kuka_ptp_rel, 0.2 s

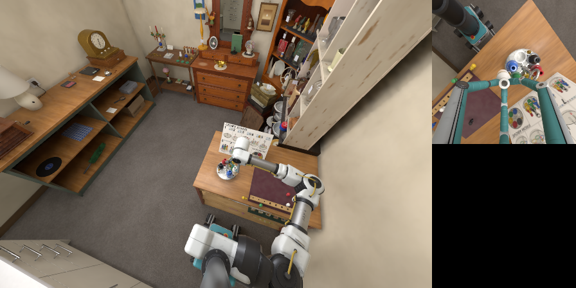R joints 81 20 -87 111 82 -93 70, 490 43 1047, -1 -1 -100, 94 34 -1, 13, tips 0 -16 198, 15 8 199, -4 3 198. Torso joints 494. Base. Camera 44 19 2006, 51 20 -84, 37 -93 0

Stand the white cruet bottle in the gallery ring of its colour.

PTP_REL {A1 -0.99, A2 -6.19, A3 -0.92, A4 -5.13, A5 -1.58, A6 0.70, A7 7.86}
GRIP(0.0)
